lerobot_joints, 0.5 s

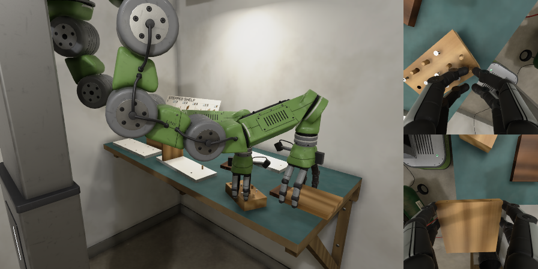R joints 26 -14 67 54 51 -136 24, 459 -382 131, 0 0 -100, 100 2 0, 113, tips 19 -68 147, 18 62 148, -18 62 148, -18 -67 147. L joints -47 20 38 31 146 107 -137, 440 -188 53, 0 -1 -100, -87 -50 0, 6, tips 18 10 147, 18 -12 147, -18 -10 147, -18 10 147. Torso joints 738. Base. Camera -219 -672 503, 67 69 -28, 72 -69 0
{"right_j1.pos": 25.9, "right_j2.pos": -13.8, "right_j3.pos": 66.8, "right_j4.pos": 54.0, "right_j5.pos": 50.9, "right_j6.pos": -135.8, "right_j7.pos": 23.8, "right_grip.pos": 90, "right_thumb_x.pos": 18.9, "right_thumb_y.pos": -67.6, "right_thumb_z.pos": 147.5, "right_index_x.pos": 18.4, "right_index_y.pos": 61.7, "right_index_z.pos": 147.6, "right_middle_x.pos": -18.4, "right_middle_y.pos": 61.9, "right_middle_z.pos": 147.6, "right_ring_x.pos": -18.4, "right_ring_y.pos": -66.6, "right_ring_z.pos": 146.7, "left_j1.pos": -47.0, "left_j2.pos": 20.0, "left_j3.pos": 37.9, "left_j4.pos": 31.0, "left_j5.pos": 145.9, "left_j6.pos": 107.1, "left_j7.pos": -137.0, "left_grip.pos": 5, "left_thumb_x.pos": 18.2, "left_thumb_y.pos": 9.9, "left_thumb_z.pos": 146.9, "left_index_x.pos": 18.4, "left_index_y.pos": -11.8, "left_index_z.pos": 146.6, "left_middle_x.pos": -18.4, "left_middle_y.pos": -9.8, "left_middle_z.pos": 146.8, "left_ring_x.pos": -18.4, "left_ring_y.pos": 9.8, "left_ring_z.pos": 146.7, "t1.pos": 738.4, "forward.pos": 0.0, "left.pos": 0.0, "turn_left.pos": 0.0}

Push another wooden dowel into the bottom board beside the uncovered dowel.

{"right_j1.pos": 25.8, "right_j2.pos": -13.8, "right_j3.pos": 66.9, "right_j4.pos": 54.0, "right_j5.pos": 50.8, "right_j6.pos": -135.9, "right_j7.pos": 23.9, "right_grip.pos": 78, "right_thumb_x.pos": 18.9, "right_thumb_y.pos": -31.6, "right_thumb_z.pos": 149.6, "right_index_x.pos": 18.4, "right_index_y.pos": -4.4, "right_index_z.pos": 136.1, "right_middle_x.pos": -18.4, "right_middle_y.pos": -4.3, "right_middle_z.pos": 136.1, "right_ring_x.pos": -18.4, "right_ring_y.pos": 9.4, "right_ring_z.pos": 133.7, "left_j1.pos": -46.9, "left_j2.pos": 20.2, "left_j3.pos": 37.7, "left_j4.pos": 30.9, "left_j5.pos": 146.0, "left_j6.pos": 106.9, "left_j7.pos": -137.0, "left_grip.pos": 0, "left_thumb_x.pos": 18.1, "left_thumb_y.pos": 1.7, "left_thumb_z.pos": 143.2, "left_index_x.pos": 18.4, "left_index_y.pos": -0.5, "left_index_z.pos": 141.8, "left_middle_x.pos": -18.4, "left_middle_y.pos": 1.8, "left_middle_z.pos": 142.1, "left_ring_x.pos": -18.4, "left_ring_y.pos": -1.8, "left_ring_z.pos": 142.0, "t1.pos": 738.4, "forward.pos": -0.1, "left.pos": 0.0, "turn_left.pos": 0.0}
